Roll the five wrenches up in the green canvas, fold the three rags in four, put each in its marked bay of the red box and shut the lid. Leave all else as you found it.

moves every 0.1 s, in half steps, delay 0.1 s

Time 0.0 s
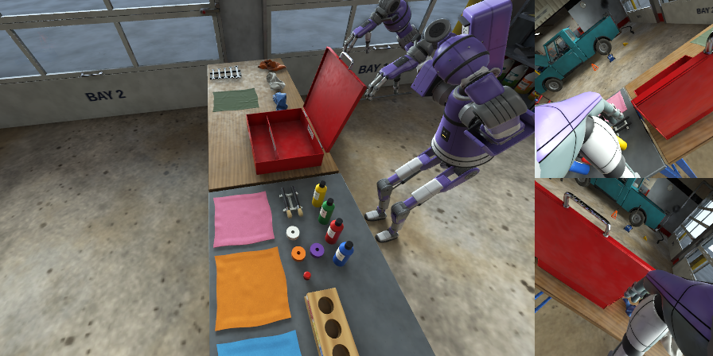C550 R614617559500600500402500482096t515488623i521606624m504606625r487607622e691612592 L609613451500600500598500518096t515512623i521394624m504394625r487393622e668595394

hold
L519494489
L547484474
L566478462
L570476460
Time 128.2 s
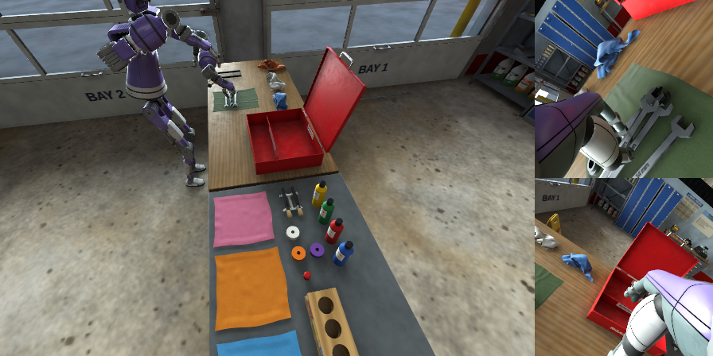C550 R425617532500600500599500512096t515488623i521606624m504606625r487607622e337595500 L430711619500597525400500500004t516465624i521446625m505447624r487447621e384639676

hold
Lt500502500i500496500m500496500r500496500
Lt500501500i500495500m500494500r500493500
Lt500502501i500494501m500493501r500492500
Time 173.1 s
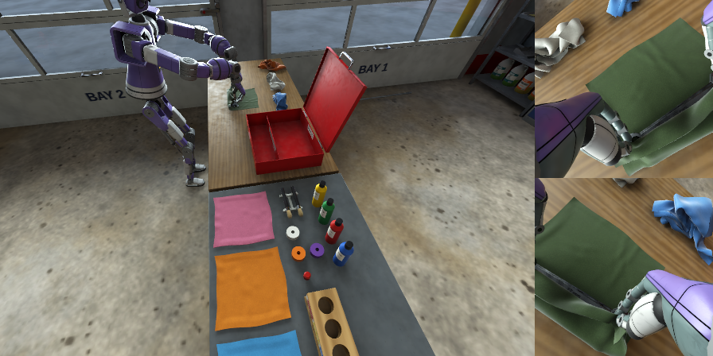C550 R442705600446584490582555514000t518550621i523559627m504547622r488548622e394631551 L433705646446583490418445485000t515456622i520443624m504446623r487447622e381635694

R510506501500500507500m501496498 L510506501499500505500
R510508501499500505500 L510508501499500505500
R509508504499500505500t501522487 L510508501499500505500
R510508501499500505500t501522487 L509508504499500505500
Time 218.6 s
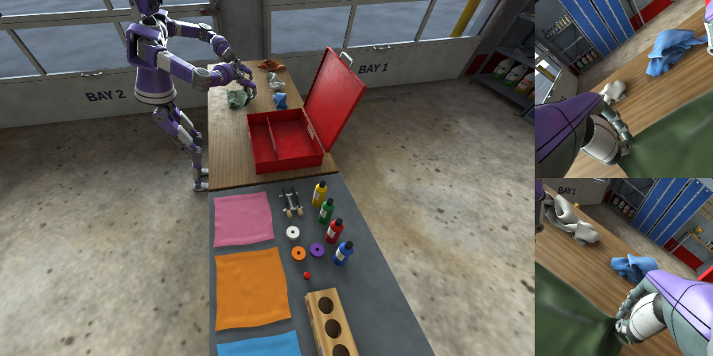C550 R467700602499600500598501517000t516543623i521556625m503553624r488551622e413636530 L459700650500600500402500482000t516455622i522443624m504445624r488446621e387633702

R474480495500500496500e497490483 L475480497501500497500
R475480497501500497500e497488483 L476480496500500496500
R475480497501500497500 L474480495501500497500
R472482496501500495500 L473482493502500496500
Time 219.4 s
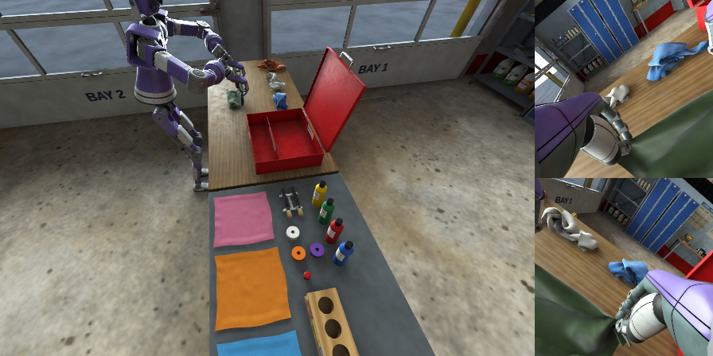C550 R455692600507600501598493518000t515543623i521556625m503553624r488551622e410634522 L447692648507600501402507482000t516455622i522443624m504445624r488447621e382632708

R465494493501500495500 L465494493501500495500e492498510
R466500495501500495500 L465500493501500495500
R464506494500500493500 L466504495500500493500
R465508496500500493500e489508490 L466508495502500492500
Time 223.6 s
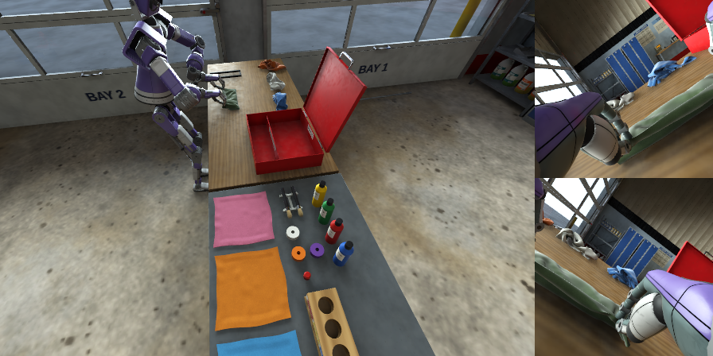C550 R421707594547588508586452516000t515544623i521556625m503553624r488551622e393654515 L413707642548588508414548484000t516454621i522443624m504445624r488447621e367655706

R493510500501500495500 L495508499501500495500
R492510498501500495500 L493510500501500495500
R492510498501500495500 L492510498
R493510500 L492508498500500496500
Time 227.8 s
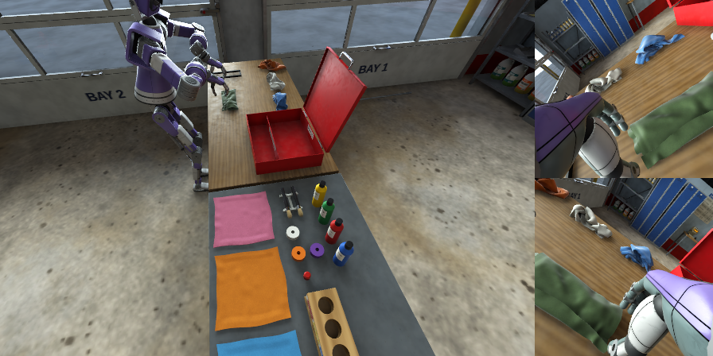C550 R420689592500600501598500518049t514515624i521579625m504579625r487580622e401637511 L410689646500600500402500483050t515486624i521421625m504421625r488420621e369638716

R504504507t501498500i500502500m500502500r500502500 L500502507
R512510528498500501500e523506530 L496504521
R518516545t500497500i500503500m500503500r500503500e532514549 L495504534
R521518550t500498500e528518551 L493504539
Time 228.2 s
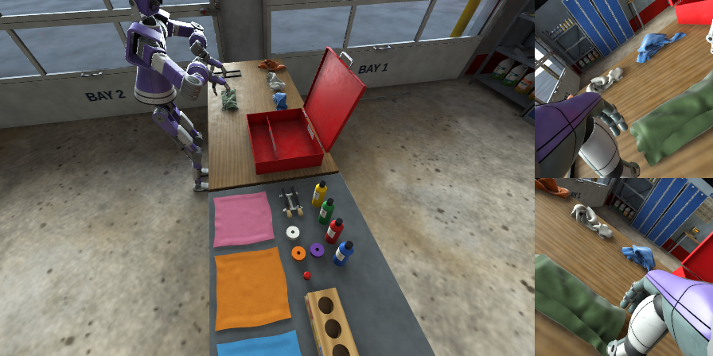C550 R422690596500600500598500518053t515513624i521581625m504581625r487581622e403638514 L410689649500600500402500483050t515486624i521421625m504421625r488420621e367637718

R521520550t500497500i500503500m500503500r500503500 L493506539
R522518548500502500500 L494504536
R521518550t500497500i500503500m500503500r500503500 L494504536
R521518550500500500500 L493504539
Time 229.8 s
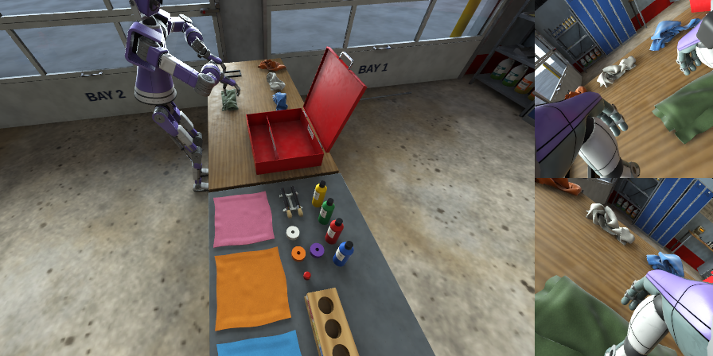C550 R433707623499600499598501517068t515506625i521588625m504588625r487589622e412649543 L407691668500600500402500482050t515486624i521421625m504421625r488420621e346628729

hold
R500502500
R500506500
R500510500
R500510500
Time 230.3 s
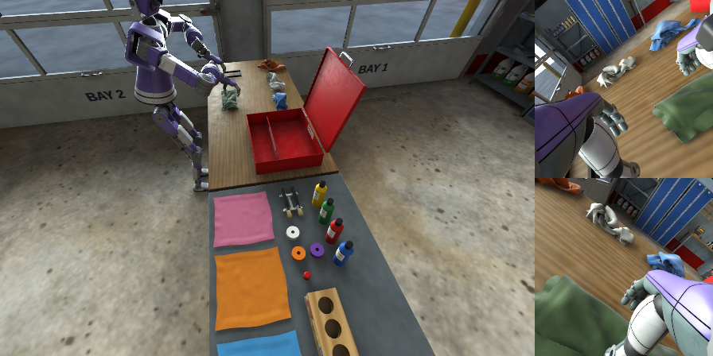C550 R433707623499600499598501517068t515506625i521588625m504588625r487589622e412650543 L406691668500600500402500482050t515486624i521421625m504421625r488420621e346628729

R500510500
R500512500501500502500
R499512498
R499510498
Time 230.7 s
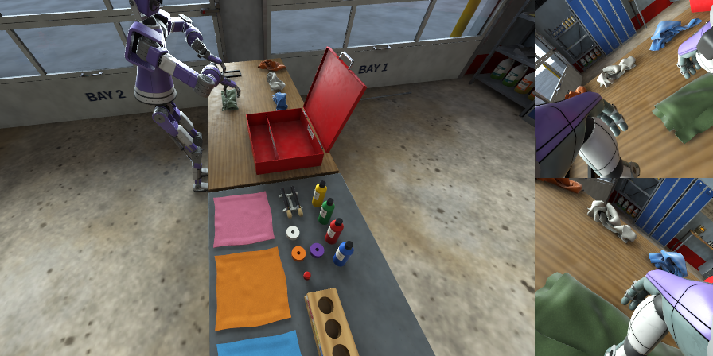C550 R433710623499600500598501517068t515506625i521588625m504588625r487589622e411651543 L406691668500600500402500482050t515486624i521421625m504421625r488420621e346628729

R500510500
R500510500
R500510500
R500512500
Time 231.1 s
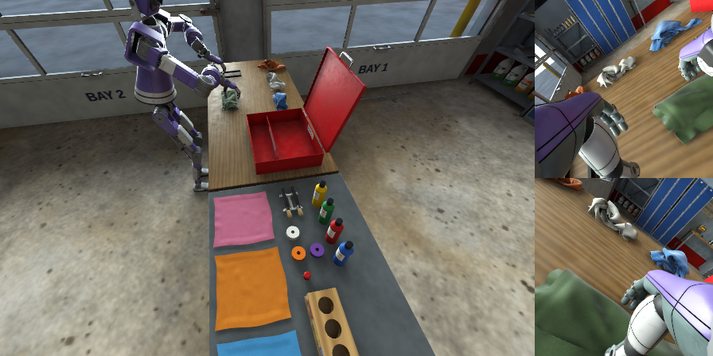C550 R433712623499600500598502517068t515506625i521588625m504588625r487589622e410652543 L406691668500600500402500482050t515486624i521421625m504421625r488420621e346628729

R500512500
R500510500
R500508500
hold
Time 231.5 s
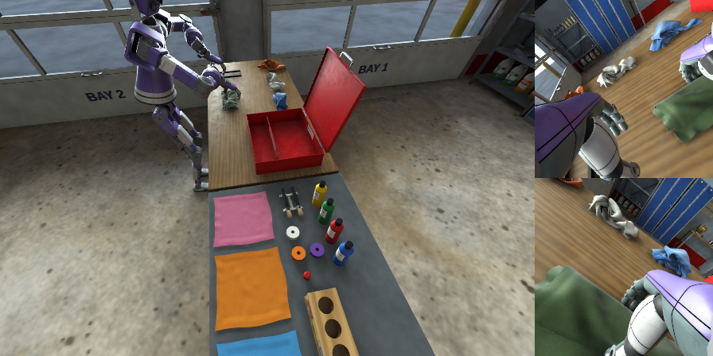C550 R433714623499600500598501517068t515506625i521588625m504588625r487589622e410653543 L406691668500600500402500482050t515486624i521421625m504421625r488420621e346628729

hold
R497504499t500501500i500498500m501498500r500498500
Rt500504500i500497500m500499500r500494500
Rt501516499i500491500m500495500r500494500
R497502499t501523498i499488500m500492500r500495500
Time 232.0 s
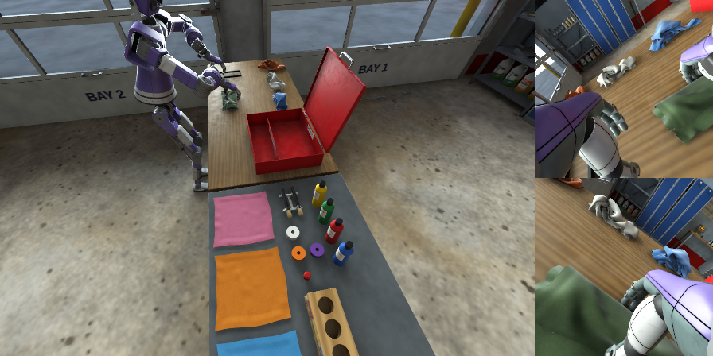C550 R433714623499600500598501517064t515508624i521586625m504588625r487585622e409653543 L406691668500600500402500482050t515486624i521421625m504421625r488420621e346628729

R495502499t502531494i499482498m500488499r500495500e503496498
R496502498500498500500t503531492i500480497m501486498r500493500
Rt502522494i500481497r500492500
Rt501517496i500485498m500490499r500493500
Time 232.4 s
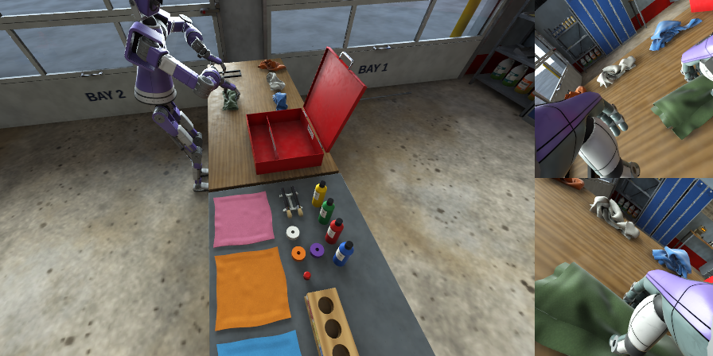C550 R432714623499600500598501518044t516521624i521579625m504580625r487578622e410652543 L406691668500600500402500482050t515486624i521421625m504421625r488420621e346628729

R497502499t500516496
Rt501519496i500486498m500491499r500494500
R495502499t501522495i500485498m500490499r501496499
R495502499t501527493i500482497m500489498r501495499
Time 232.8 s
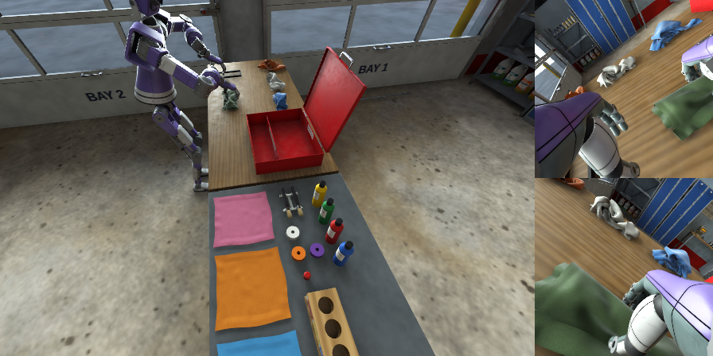C550 R432714622499600500598501518044t516519624i521577625m504578625r487576622e410652543 L407691668500600500402500482050t515486624i521421625m504421625r488420621e346628729

Rt502534489i499478495m500487497r501494498
Rt502536489i499477495
R495502499t502536488m501487497
Rt502537488i500477494m501486497r500495499
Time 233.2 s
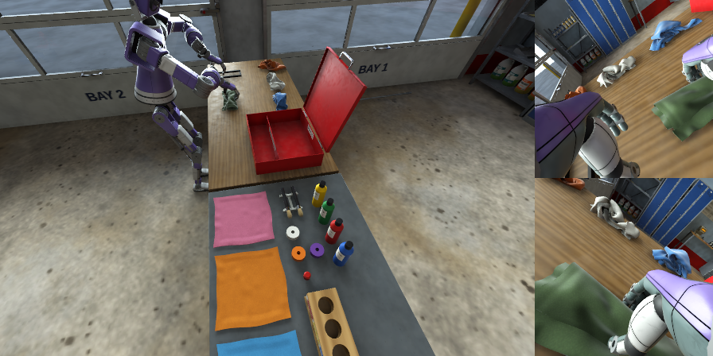C550 R432714622499600500598501518043t516519624i520577626m503577625r488575621e410652543 L406691668500600500402500482050t515486624i521421625m504421625r488420621e346628729

Ri500476494
R497504499t502538487
Rm500487497
Ri500475494m500487497
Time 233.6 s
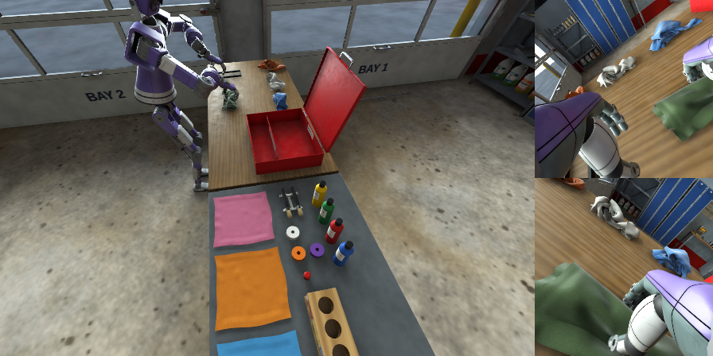C550 R431714622499600500598501518041t516520624i520576626m504575625r488574621e410653543 L406691668500600500402500482050t515486624i521421625m504421625r488420621e346628729

hold
hold
R497498499t502538487
R497494499
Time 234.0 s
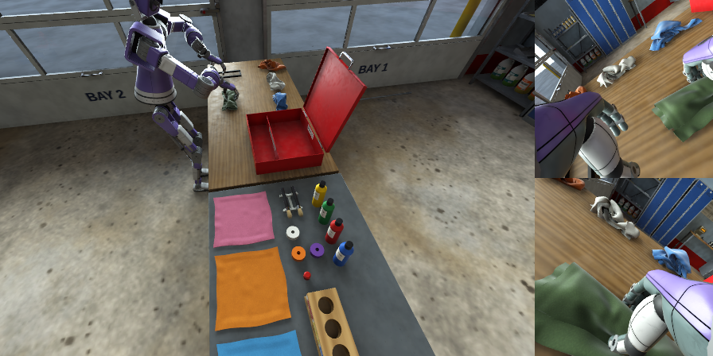C550 R431714622499600500598501518041t516520624i520576626m504575625r488574621e410653543 L406691668500600500402500482050t515486624i521421625m504421625r488420621e346628729

R500492500
R500490500m501486496
R500490500
R500488500r500496500
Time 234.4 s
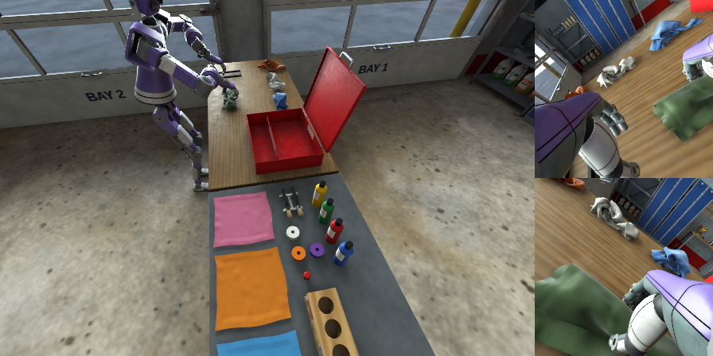C550 R431713622499600500598501518039t516521624i521576626m504575626r488573621e410652543 L407691668500600500402500482050t515486624i521421625m504421625r488420621e346628729

R500488500t502534488
R501490502t503534487i499475493m500487496r500497500
R500492500t502528490i499481495m500489497r500497500
R500498500t501509498i500490498m500496501
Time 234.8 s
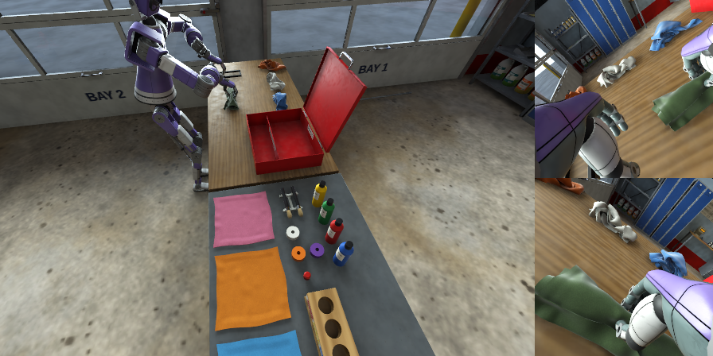C550 R431710622499600500598501518007t517541619i520563623m504564623r488569621e410651542 L406691668501600500402501482050t515486624i521421625m504421625r488420621e346628729

R502498499t500502501i500493499m500498501
R500500500500502500500t500498502i500495499
Rt499495502i500497499m500499500
Rt499495502i500497500r500501500
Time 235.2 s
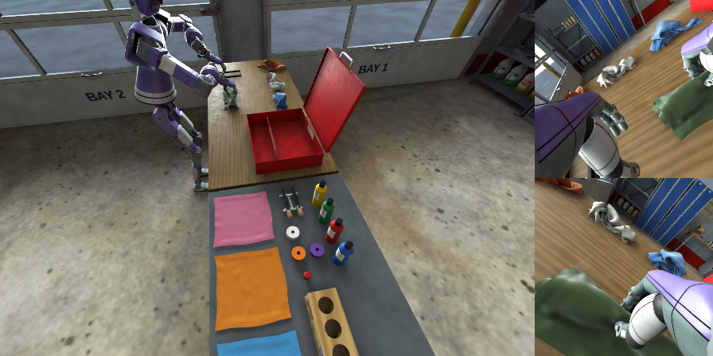C550 R431709622499600500598501517008t516540621i520563624m504563624r488567621e411651542 L406691668500600500402500482050t515486624i521421625m504421625r488420621e346628729

Rt499498501
hold
Rt500503499i500498499m500499500
Rt500505499i500497499m500498500
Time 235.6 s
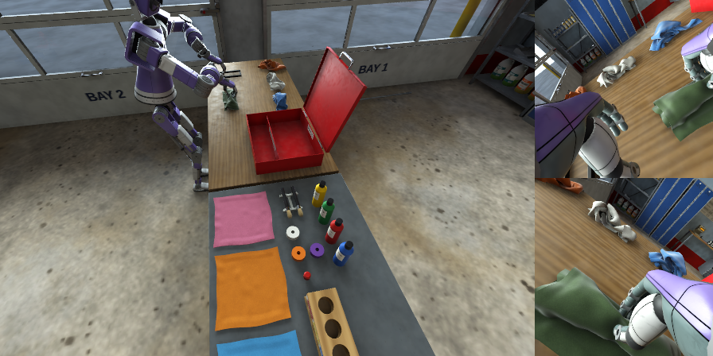C550 R431709622499600500598501517010t515536623i520560625m504562624r488568621e411651542 L406691668500600500402500482050t515486624i521421625m504421625r488420621e346628729

Rt501506498
Rt501506499i500498500m500498500
R502500499t501507498i500497499
Rt501507498i500496499m500498500r500499500
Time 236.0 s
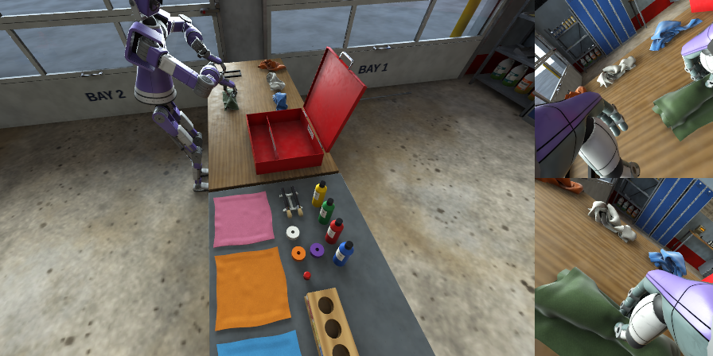C550 R431709622499600500598501517004t516539622i520557624m504560624r488568621e411651542 L406691668500600500402500482050t515486624i521421625m504421625r488420621e346628729

Rt501508497i500495498m500497499
Rt501509497
Rt501510496i500494498m500497499r500499500
Rt501511496
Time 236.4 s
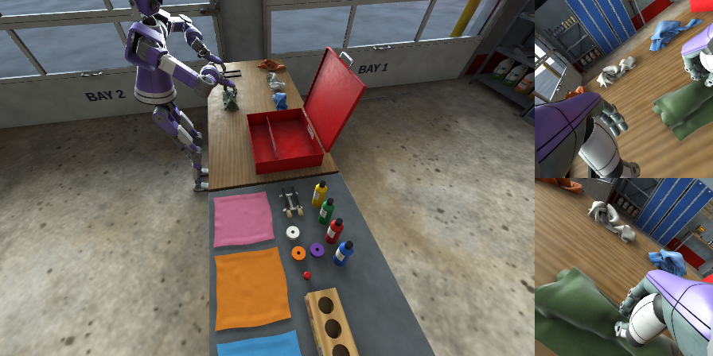C550 R431709622499600500598501517002t516540622i521557624m504557624r488567621e411651542 L406691668500600500402500482050t515486624i521421625m504421625r488420621e346628729

Rt501512496i500493498r500499500
Rt501513495i500492497m500497499r500499500
Rt501514494i499491497r500499500
Rt501516494i499490497m500496499r500498500
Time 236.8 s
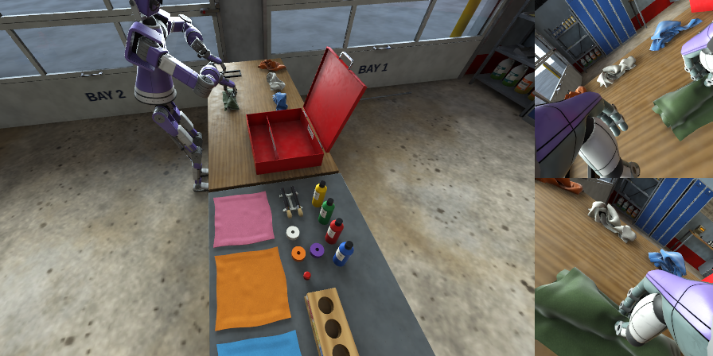C550 R431709622499600500598501517001t516541622i521557624m504557624r488565621e411651542 L406691668500600500402500482050t515486624i521421625m504421625r488420621e346628729

Rt502517493i499489496
Rt502518492i500488495m500495498r500498500
Rt502520491i499487495m500494498r500498500
Ri499486495r500498500
Rt502522490r500498500
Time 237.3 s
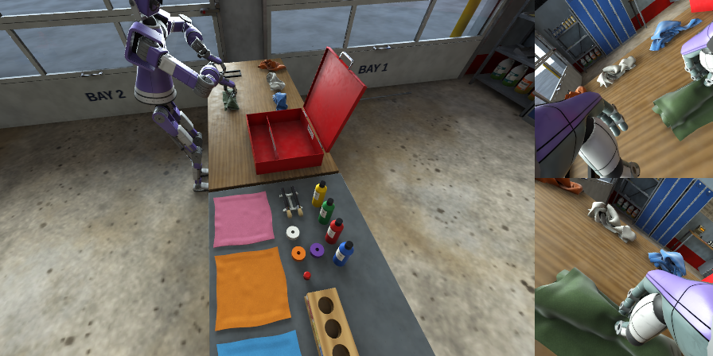C550 R431709622499600500598501517000t516541622i520556624m504556624r488563621e411651542 L406691668500600500402500482050t515486624i521421625m504421625r488420621e346628729

Rt503523489i500484494m501493497r500498499
Rt503525488i500484493r500497499
Rt503526487i499483492m501492496
Rt503527486i498482492
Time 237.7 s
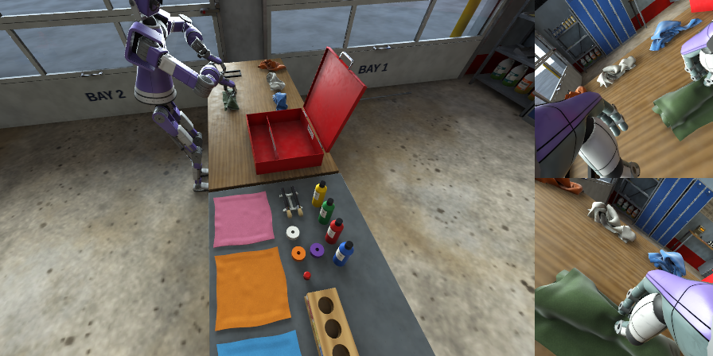C550 R431709622499600500598501517000t517541623i522556625m504555624r488560620e411651542 L406691668500600500402500482050t515486624i521421625m504421625r488420621e346628729

Rt503528486m500492497
Rt503529484i498481491m500491496r500499500
Rt503530484
Ri498480491
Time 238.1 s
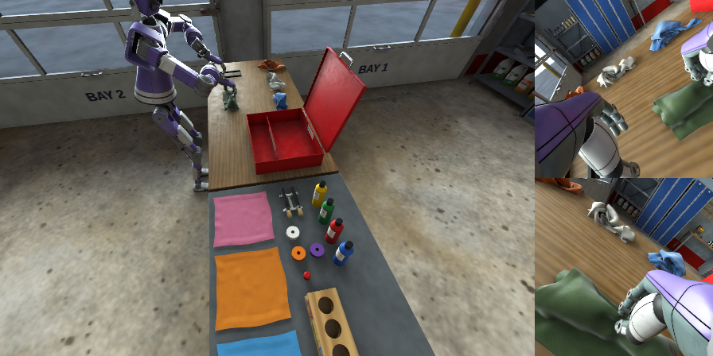C550 R431709622499600500598501517000t515542623i519556625m504555624r488558620e411651542 L406691668500600500402500482050t515486624i521421625m504421625r488420621e346628729

Rt506530484r500499500
hold
Rm501490496r500499500
Rr500499500
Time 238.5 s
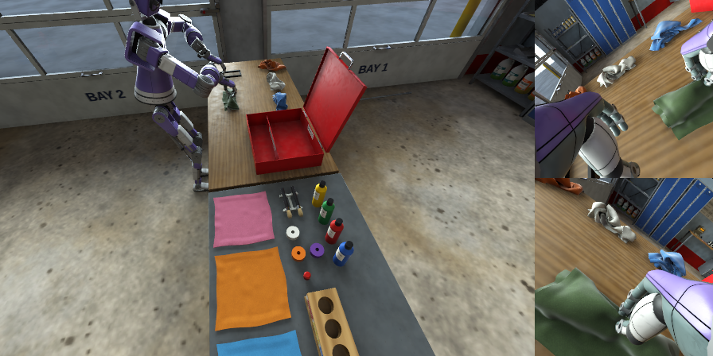C550 R431709622499600500598501517000t515542623i520556625m504555624r488557620e411651542 L406691668500600500402500482050t515486624i521421625m504421625r488420621e346628729

hold
Ri499479491r500499500
hold
Rr500499500
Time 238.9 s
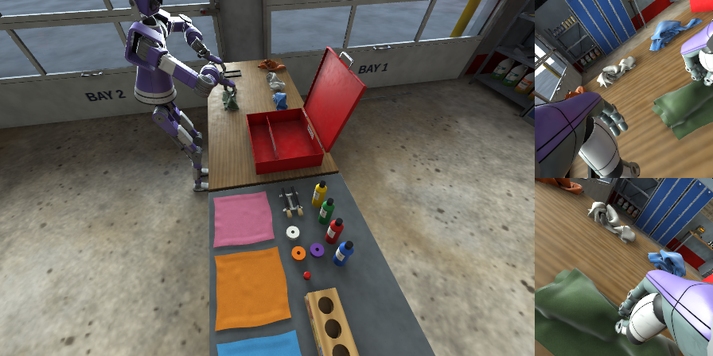C550 R431709622499600500598501517000t515542623i521555625m504554624r488556620e411651542 L406691668500600500402500482050t515486624i521421625m504421625r488420621e346628729

Rt504531483r500499500
Rm501490495
Rr500499500
Rr500499500
hold
Rr500499500
hold
R497504499r500499500
R496502500r500499500
R495498499
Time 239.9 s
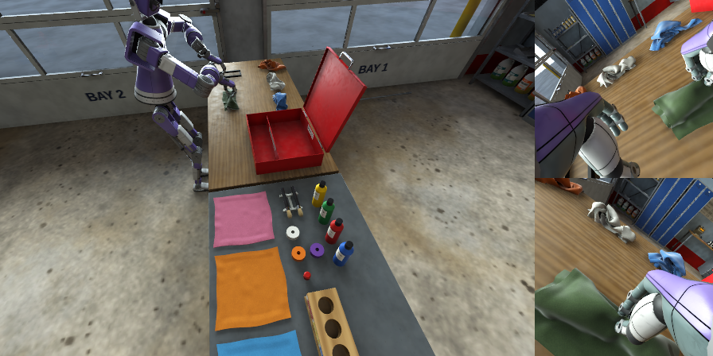C550 R431709622499600500598501517000t515541623i521555625m504554625r488554620e411651542 L406691668500600500402500482050t515486624i521421625m504421625r488420621e346628729

R493496500r500498500
R493496500501498502500
R493496500t504531483
R493496500500500500500i498479490r500498499
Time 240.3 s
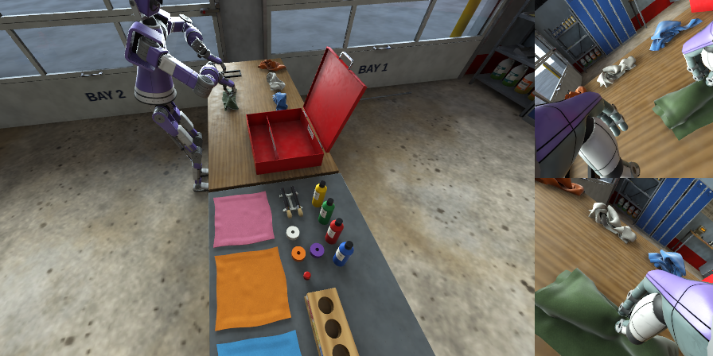C550 R430708622499600500598501518000t515542623i521555626m504554624r488552620e411651542 L407691668500600500402500482050t515486624i521421625m504421625r488420621e346628729

R493498500500500496500
R490500499500500496500
R490502499501500495500e500500500 L500500500
R492502498501500495500
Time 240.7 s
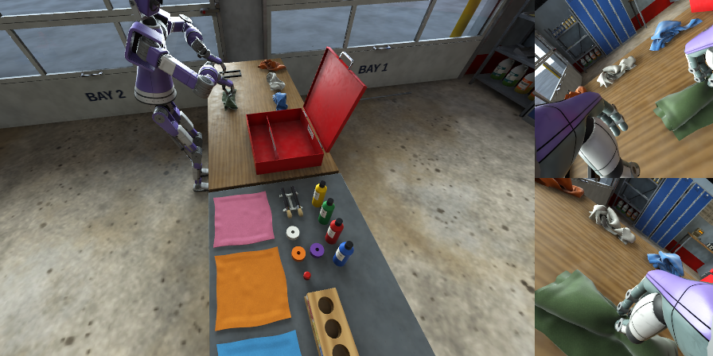C550 R428707622501600500598499518000t516543623i524555626m504553624r488551619e410651542 L407691668500600500402500482050t515486624i521421625m504421625r488420621e346628729

R493500500501500495500
R490500499501500495500t503530484
R490500499501500495500
R492502498500500493500
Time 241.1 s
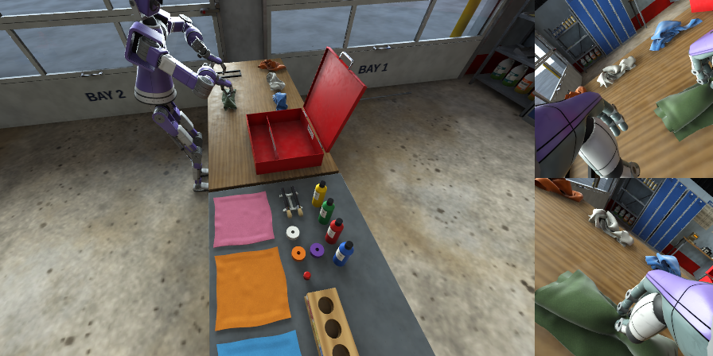C550 R427708622505600501598495518000t516543623i524555626m504553624r488551619e410652541 L407691668500600500402500482050t515486624i521421625m504421625r488420621e346628729

R492502498t503530483m501491496
R490502499500500496500
R490500499501500495500
R490500499501500495500
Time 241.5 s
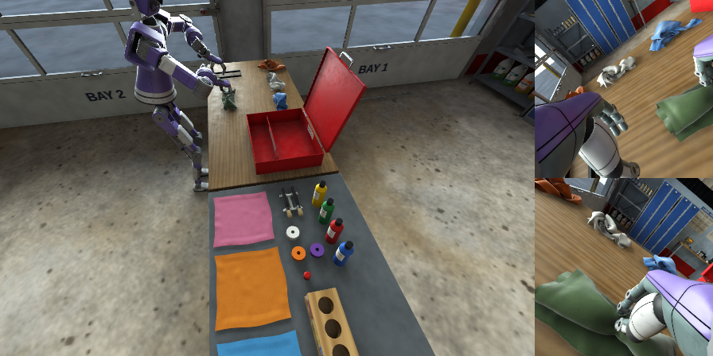C550 R425708621510599502598490518000t517543623i524555626m505553624r488551619e409653541 L407691668500600500402500482050t515486624i521421625m504421625r488420621e346628729

R490500499500500493500
R493500500
R496500500
hold
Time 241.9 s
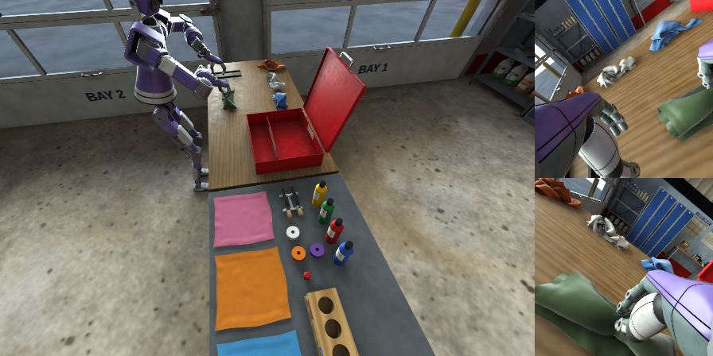C550 R424708621514599502597486518000t517543623i524555626m505553625r488551619e408655541 L407691668500600500402500482050t515486624i521421625m504421625r488420621e346628729

hold
hold
Rt503529485i495480491
R499500498502500499500t501518492i496487494m500496497r500502501
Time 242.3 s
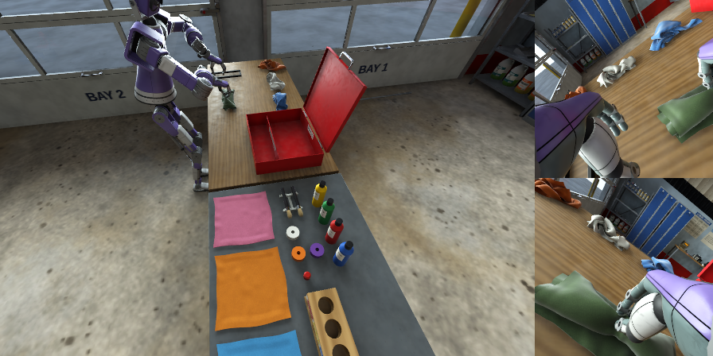C550 R423708621514599502597486518000t517543623i524555626m505553625r488551619e408655541 L407691668500600500402500482050t515486624i521421625m504421625r488420621e346628729

R497498499t499500499i496498498m499504500r500508502
Rt498494502i496501500m499504501r500506502
R498498501499500498500t499486502i498507500m500509501r500509501
Rt500490502i499504500m500504501r500503500
